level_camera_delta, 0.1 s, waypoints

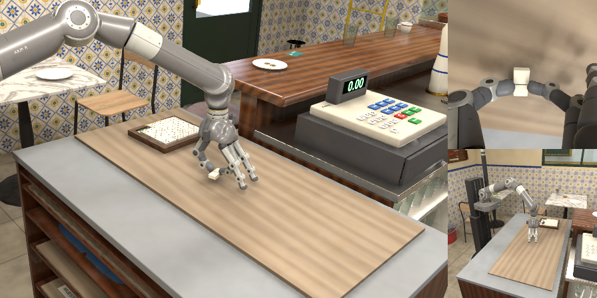R 28 696 1266, 6 100 -4, 85 -7 -52, 18, tips 0 -23 158, 30 109 170, 0 18 160, -30 106 170. Base. Camera 738, 3 44 90, 100 -7 0

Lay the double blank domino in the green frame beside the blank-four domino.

R447484560495432502486t500503499i500499500m500496498r500497501 B499500500
